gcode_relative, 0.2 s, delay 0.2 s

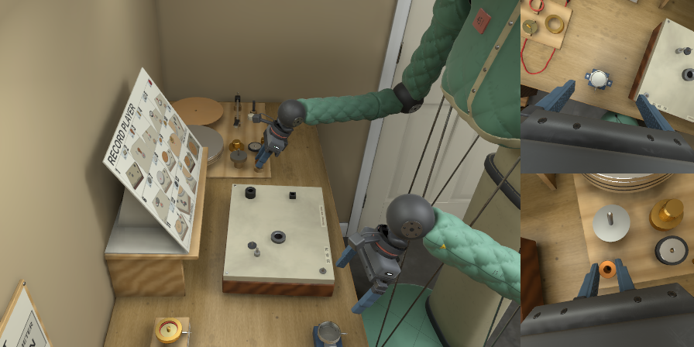R 617 -299 868, 45 -4 -89, -9 -100 0, 28. L 515 341 1009, 42 0 -91, 0 -100 0, 110. Base. Camera 819 925 1790, -13 -77 -62, -99 14 4

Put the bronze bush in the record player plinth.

T1 G91 G1 X0.2 Y0.9 Z26.0 A0.0 B0.0 C1.0 S0.0
